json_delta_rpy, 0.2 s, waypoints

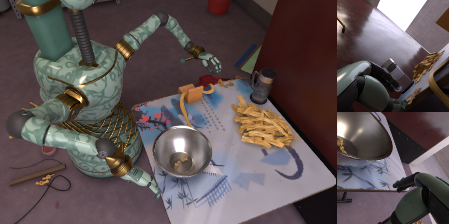R 428 -285 63, 0 0 -100, 100 0 0, 81, tips 13 -10 103, 18 89 104, 3 90 105. L 450 376 35, 71 -31 -64, -60 22 -77, 23, tips 13 -21 104, 18 -56 105, 4 -57 105. Camera 625 -537 789, -27 59 -76, 90 43 1

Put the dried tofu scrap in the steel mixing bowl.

{"right": {"position": {"x": 0.0, "y": -0.1, "z": -0.1}, "thumb": {"thumb_x": -0.1, "thumb_y": 0.0, "thumb_z": 0.0}}, "left": {"position": {"x": 0.0, "y": 3.5, "z": -5.2}, "rotation": {"roll": -1.6, "pitch": -8.0, "yaw": -2.4}, "grip": 0.29, "thumb": {"thumb_x": 0.0, "thumb_y": -0.3, "thumb_z": 0.4}, "index": {"index_x": 0.0, "index_y": -2.0, "index_z": -0.3}, "middle": {"middle_x": 0.0, "middle_y": -0.9, "middle_z": -0.3}}}
